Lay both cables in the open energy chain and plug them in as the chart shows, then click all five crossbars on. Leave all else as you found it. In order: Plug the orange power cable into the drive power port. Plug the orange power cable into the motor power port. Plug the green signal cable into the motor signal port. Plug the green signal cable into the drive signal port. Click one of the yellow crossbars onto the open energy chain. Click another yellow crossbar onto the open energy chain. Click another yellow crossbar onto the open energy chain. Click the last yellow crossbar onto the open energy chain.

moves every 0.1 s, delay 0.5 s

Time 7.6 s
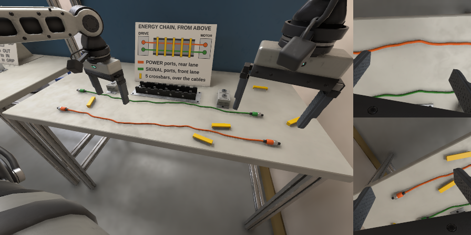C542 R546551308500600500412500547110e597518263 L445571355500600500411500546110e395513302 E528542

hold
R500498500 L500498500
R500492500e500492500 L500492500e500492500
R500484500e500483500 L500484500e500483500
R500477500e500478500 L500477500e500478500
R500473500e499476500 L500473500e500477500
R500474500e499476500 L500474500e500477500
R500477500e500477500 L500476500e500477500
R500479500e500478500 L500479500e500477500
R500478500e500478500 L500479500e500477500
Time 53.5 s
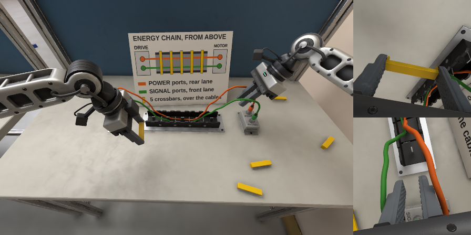C550 R555592346450587501502500600020e611552279 L478596318534594504488500599068e394545286 E500550

L548499533501504499500
L543500530501504499500
L534500525501503499500
L525500518501502500500
L512500510501501500500
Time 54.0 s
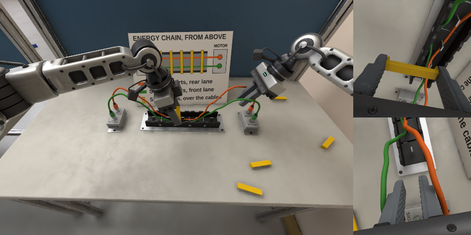C550 R555592346450587501502500600020e611552279 L506594336534594500497501600068e423545304 E500550

hold
L499500502
hold
hold
R500500501500500500508
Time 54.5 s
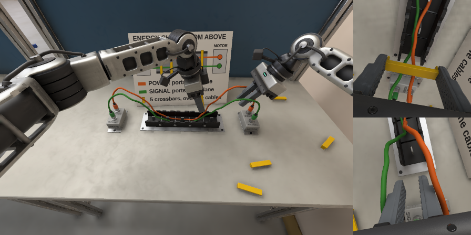C550 R555592346450587501502500600020e611552279 L522594346534594499502500600068e443544307 E500550

R500500502500500500514
R500500503
hold
R500500501
hold
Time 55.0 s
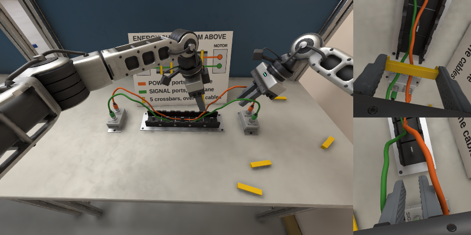C550 R555592346450587501502500600027e611552279 L522594347534594499502500600068e443544307 E500550

hold
R500500502500500500507
R500500504500500500512
R500500504
R500500503
hold
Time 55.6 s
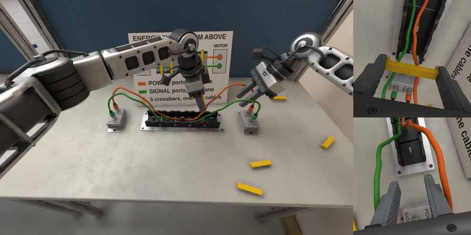C550 R555592347450587501502500600034e610552280 L522594347534594499502500600068e443544307 E500550

hold
hold
R501497503500500500509
R503496505500500500514
R503495506
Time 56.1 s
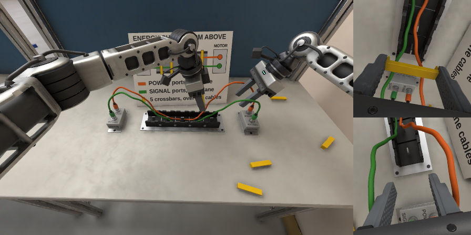C550 R555592348450587501502500600046e609552281 L522594347534594499502500600068e443544307 E500550

R502496505
hold
hold
R501500500
hold
hold
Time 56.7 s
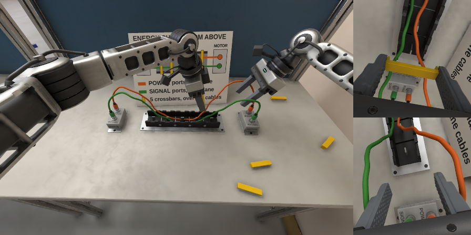C550 R556590350450587501502500600060e608551282 L522594347534594499502500600068e443544307 E500550

hold
R500498503504500500509
R500497506509500500521
R500495507513500500500
R500494508514500499506
R500495507512500499500
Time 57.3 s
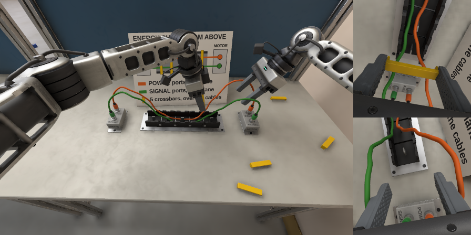C550 R557590350450587501502500600060e608551282 L522594347534594499502500600068e443544307 E500550

R500497505508500500500
R500498503504500500500
R500499501502500500500
hold
hold
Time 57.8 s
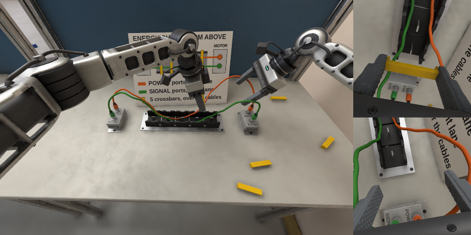C550 R557588354451585518501480598087e612551278 L522594347534594499502500600068e443544307 E500550

R500504496495500500484
R499507492490500500463
R497508490487500500500
R497508488487500501490
R498507489489500500500
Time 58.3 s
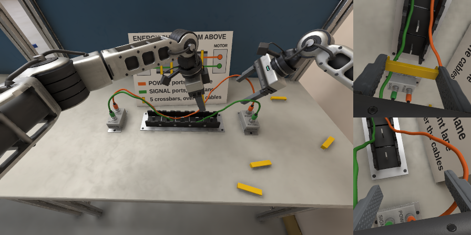C550 R556587355450584522501475597087e612551277 L522594347534594499502500600068e443544307 E500550

R498506492491500500500
hold
R500501499
hold
hold
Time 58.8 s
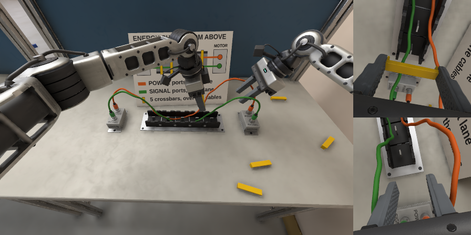C550 R556591349450587504502496600039e610552280 L522594347534594499502500600068e443544307 E500550

hold
R499500497500500500489
R499500494
R500500495
hold
hold
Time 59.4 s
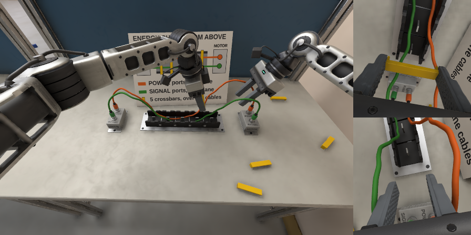C550 R555592348450587501502500600039e609552281 L522594347534594499502500600068e443544307 E500550

hold
hold
hold
L510506501
L519513501
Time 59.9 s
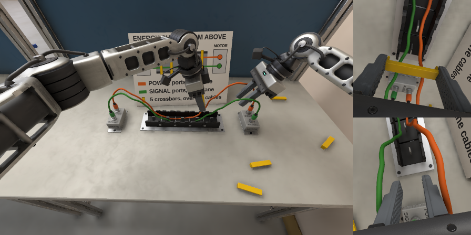C550 R555592347450587501502500600028e610552280 L522594347534594499502500600068e443544307 E500550

L519520500
L511524500
L508524500
L510521500
L512518500
L511516500
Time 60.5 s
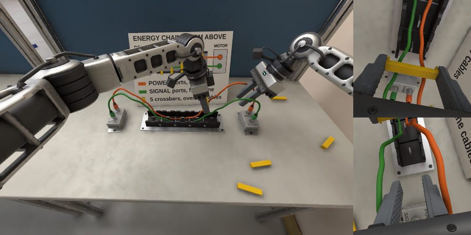C550 R555592347450587501502500600028e610552280 L528599347534594499502500600068e450546306 E500550

L509514499
L508511499
L505506500
L502502500
hold
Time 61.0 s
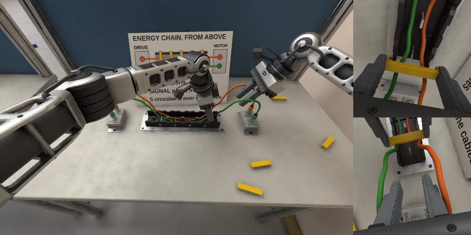C550 R555592347450587501502500600028e610552280 L533610347534594499502500600068e457550304 E500550

hold
L499504500
L499508500
L500508501
L502504501
L502502500
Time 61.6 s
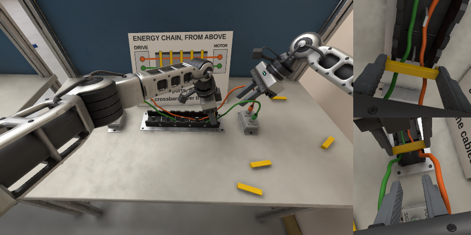C550 R555592347450587501502500600028e610552280 L535613347534594499502500600068e460552303 E500550

L503502500
L502504500
L501506500
L501504500
L501502500
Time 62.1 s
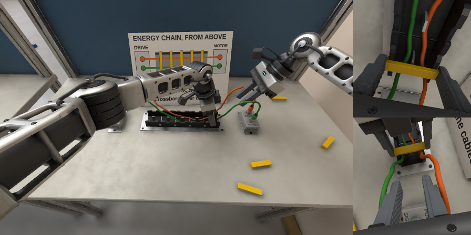C550 R555592347450587501502500600028e610552280 L535615347534594499502500600068e461553303 E500550

L501501500
hold
hold
L500500500
hold
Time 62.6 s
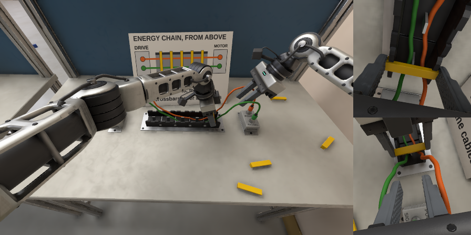C550 R555592347450587501502500600028e610552280 L535616347534594499502500600068e461553303 E500550

hold
hold
L500500500500500500518
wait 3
R502496499 L499496500
R507487499 L498485500
R513477500 L493475500501504501500
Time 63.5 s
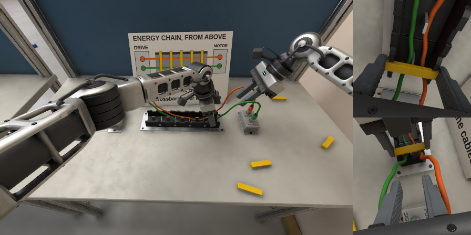C550 R555592347450587501502500600028e610552280 L535616347535594499502500600086e461553303 E500550

R517472500 L484471500503514503504
R517471500 L476475500505524505500
R514476500 L472481499506531506500
R509484500 L470486499507535507500
R504493500 L469488500507537508500
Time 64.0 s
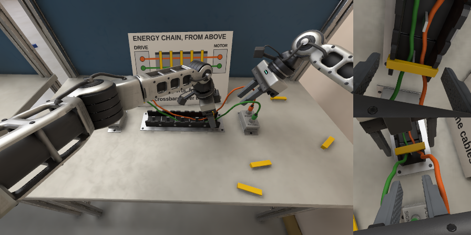C550 R557588347450587501502500600028e611550279 L535612347534594499503500600086e458551304 E500550

L468489500507537508505
L468488501507537508500
L469488501508537507500
L470488501508536505500
L470488501509536504504
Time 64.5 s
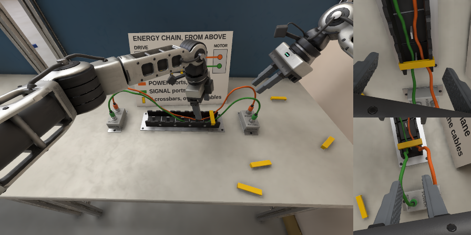C550 R564576347450587501502500600028e613546279 L521601347523597495551492586090e450543307 E500550

L470487502509537503500
L471487502509537501500
L471487502509537500500
L472487502509537498500
L473487502508537497500
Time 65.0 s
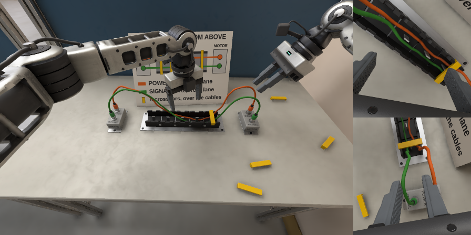C550 R564576347450587501502500600028e613546279 L504594347509600500594492533099e438537308 E500550

L473487501508537496500
L474486500508536494500
L474487499508536493500
L474487500507537493500
L475487500507536493500
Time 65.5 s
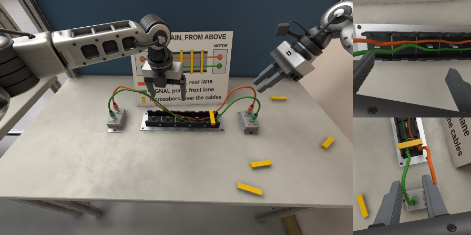C550 R564576347450587501502500600028e613546279 L489587348512599511593492465099e419534304 E500550

L477488499507534493500
L479490499507530494500
L483492499505524496500
L488494499503517497500
hold
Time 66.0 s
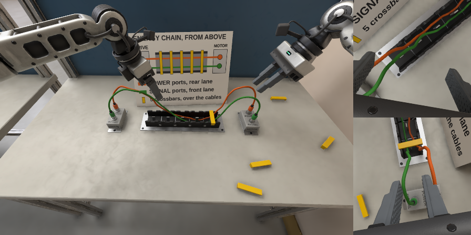C550 R564576347450587501502500600028e613546279 L475580348531594511549493413099e402535295 E500550

L498499500501502500500
hold
L500500500500500500500
hold
R505501502500503500516 L500500500500500500483
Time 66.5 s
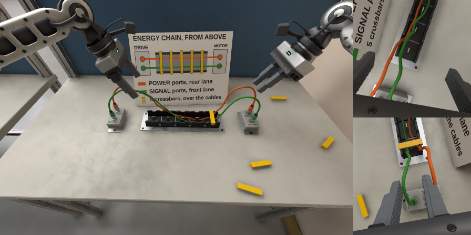C550 R564576347450587501502500600028e613546279 L466575347542590503508500400099e397536291 E500550

R516503508500511501500 L499499501
R529506514500521502526 L497498501500500499461
R540509519501529503500 L496496502
R547512522502534503526 L491496503500501498477
R549516523502537502500 L483495506500502496500
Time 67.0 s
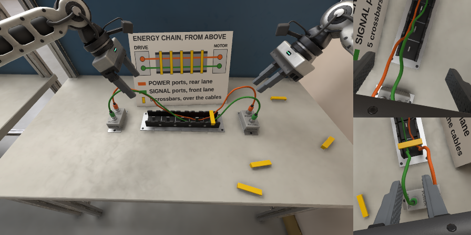C550 R565576347450587502503500600044e613546279 L466575347542591503507500400091e397536291 E500550

R549520523502538502500 L473498510500503494500
R547525522502537502500 L462502514500503492500
R546530520503537502500 L458507515500503490500
R545534519503538501500 L462513513500503491500
R543534517503537501500 L471517509500503493500
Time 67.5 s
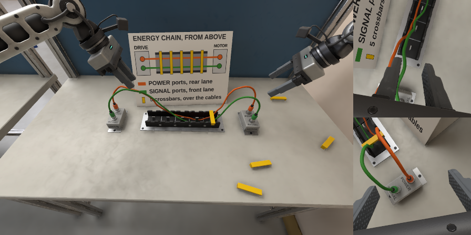C550 R586582357455584529553500585097e619546270 L461573349546589502505500400030e395536290 E500550

R538533516503533501500 L479516507500503495500
R533529513503529500500 L487511505500502496500
R526523510502523500500 L494506502
R517515506502515500500
R508507503501507500500
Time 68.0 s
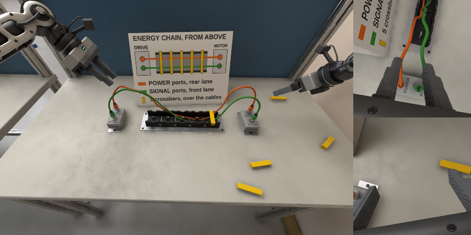C550 R610598368482581556595500531097e621549265 L443578355559581500500500400030e392540286 E500550

hold
hold
R499500500
hold
R500501500500500500496 L501500501500500500505
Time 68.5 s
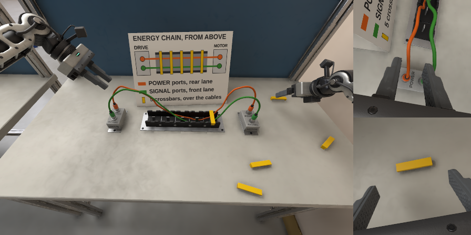C550 R622608372502579561600500496097e618553267 L439581356562579498498500400030e393542286 E500550

R500507505 L505506503
R501514511500501500494 L511514505
R501519516 L515520504
R501521517 L517522501
R501519514 L517520498500500501500
R501515512 L517516496500500502500
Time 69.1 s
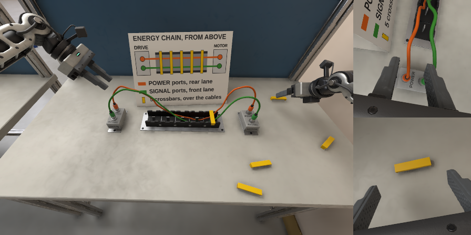C550 R622609373502579561600500496093e617554268 L440582357562579499498500400035e393542287 E500550

R501513510 L518509493501500505500
R501511509501500500503 L517502490501499508500
R501506505 L515497489500499508500
R500502502500500499460 L512497490500500507500
R500500500500500499460 L508499493
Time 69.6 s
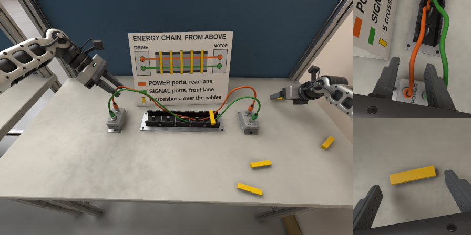C550 R623619380503579561600500496087e609559278 L448592357561580498498499400035e396547288 E500550

R500500500500500500460 L503500497500500502500
R500500500500500500490
R500500500500500500490
R500500500500500500490
hold
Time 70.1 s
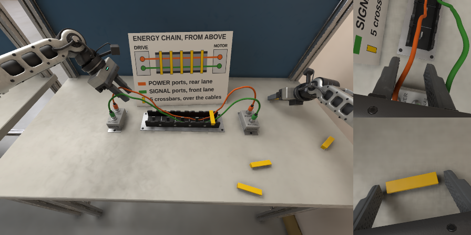C550 R623622383503579562600500496068e605560281 L456592352550586499498500400035e396545288 E500550

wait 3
R498488500
R493475500500498500500
R476468500500492500500
R456467501500486500500
R443468502499483500500
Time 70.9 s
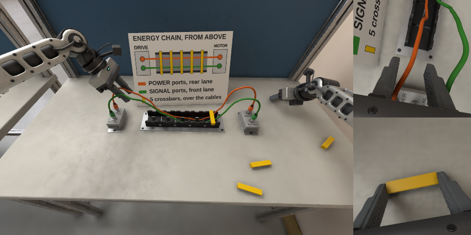C550 R623622383503579562600500496068e605560281 L456592352550587499498500400035e396545288 E500550

R440470502499481500500
R439471502500481501500
R439470502500481501500
R438470502500481500500
R438471501500481500500
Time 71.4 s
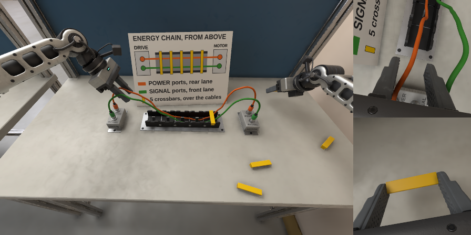C550 R607606383493579561599499513068e610555278 L456592352550587499498500400035e396545288 E500550

R439471500500481501500
R439472499500480501500
R438476495500480500500
R437482489500480500500
R437489483500481500500
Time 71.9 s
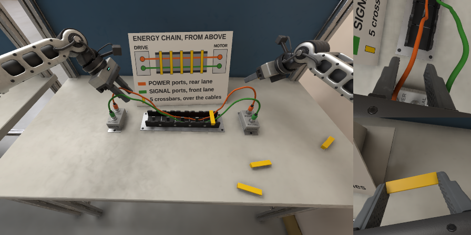C550 R574591384472579555589499546068e606552284 L456592352550587499498500400035e396545288 E500550

R437495478500481500500
R438500474499481500500
R439502471499481500500
R439503470500481500500
R440503470500481501500
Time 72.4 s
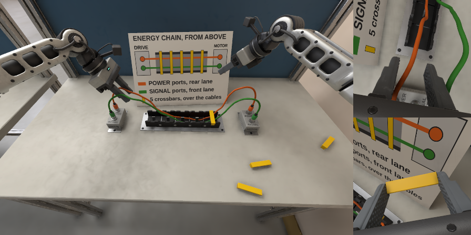C550 R541580379454579541567500574068e597550293 L456592352550587499498500400035e396545288 E500550

R440503471500481501500
R440503471500481500500
R443503472500482500500
R449502474500484500500
R459502479500487500500
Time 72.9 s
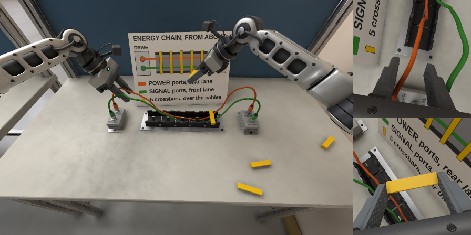C550 R508580364443579523537500593068e586552299 L456592352550587499498500400035e396545288 E500550

R469501485500490500500
R483501492
R495500497500498501500
hold
hold
